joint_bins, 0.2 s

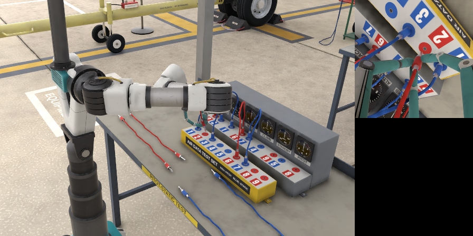R joints 95 41 -111 134 50 -87 -6, 552 -118 136, 50 -14 -86, -18 95 -26, 9, tips 0 -6 198, 17 11 199, -6 3 198. Torso joints 377. Base. Camera -407 -1311 1020, 49 72 -49, 83 -56 1

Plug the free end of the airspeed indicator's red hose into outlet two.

129 129 131 123 138 133 121 0 128 128 128 128 128 128 128 128 128 128 128 128 128
